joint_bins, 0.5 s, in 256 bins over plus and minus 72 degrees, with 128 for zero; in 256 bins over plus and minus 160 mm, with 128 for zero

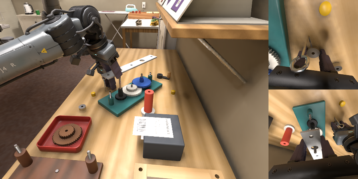R joints -8 4 -45 120 -17 -87 9, 297 77 161, 25 33 -91, -80 60 0, 42. L joints -26 26 -33 118 30 -81 61, 239 217 14, 11 13 -99, -76 65 0, 38. Torso joints 785. Base. Camera 422 -420 409, -8 84 -54, 100 9 0

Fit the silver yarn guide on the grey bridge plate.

133 136 121 114 132 145 133 86 128 128 128 128 128 128 128 0 128 128 128 128
